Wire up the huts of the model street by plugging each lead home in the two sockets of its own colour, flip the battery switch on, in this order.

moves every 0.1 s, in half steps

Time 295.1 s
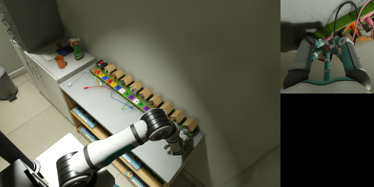C550 R583781408528563573525422558028t500478647i521493646m512519646r488518646l479493646e523651345

hold
R495494495
R485480478499502502500
R474464458497502505500
R460452446493492511500
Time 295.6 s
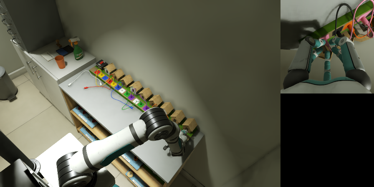C550 R580778404527564572526423559028t500478647i521493646m512518646r487518646l479493646e522645343

R454448447490480514500
R455452457484470514500
R461460469478464513500
R464466478473460509500
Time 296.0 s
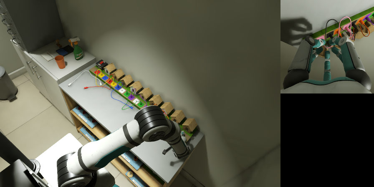C550 R571768395508573568521433571028t500478647i521493646m512518646r487518646l479493646e517634336

R465470483467458506500
R468470488461458500500
R469472492456458495500
R468472496453458490500
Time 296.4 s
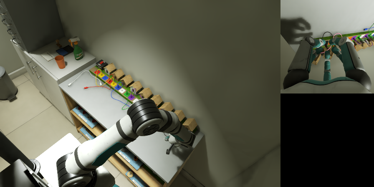C550 R563763392490589545497454589028t500478647i521493646m512518646r487518646l479493646e510627339

R467474500451460483500
R467474502450460479500
R467474502451458475500
R466476504452458469500
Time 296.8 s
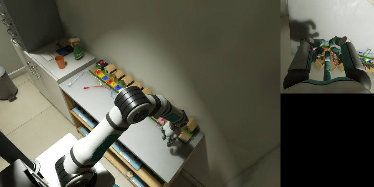C550 R557758390496599509465490593028t500478647i521493646m512518646r487518646l479493646e500621347

R465478505455458466500
R462478504458456464500
R462478504463454461500
R462482504470456463500
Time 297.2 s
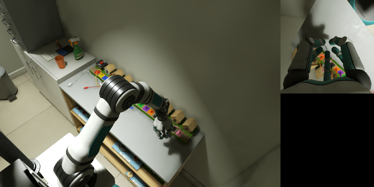C550 R550753391523595482440529575028t500478647i521493646m512518646r487518646l479493646e488617354

R466484504478460467500
R471486501484468475500
R475488500490476483500
R486492496496486491500
